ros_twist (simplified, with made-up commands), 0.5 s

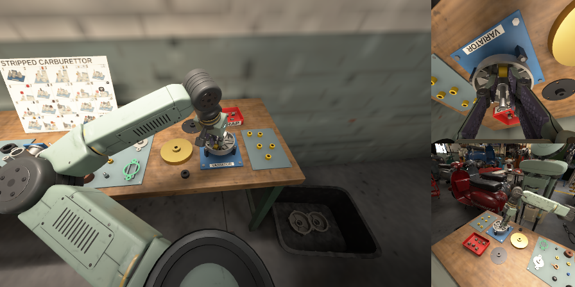R 629 -47 81, 28 -16 -95, 50 87 0, 18. Base. Head -5 46. Camera 236 -7 483, 69 -6 -72, -9 -100 0

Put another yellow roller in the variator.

twist: {linear: {x: -0.036, y: -0.011, z: 0.146}, angular: {x: 0.06, y: 0.11, z: 0.04}}
gripper: {position: 0.028}
cmd_vel: {linear: {x: 0.000, y: 0.000}, angular: {z: 0.000}}
head: {pan: 0.00, tilt: 0.00}
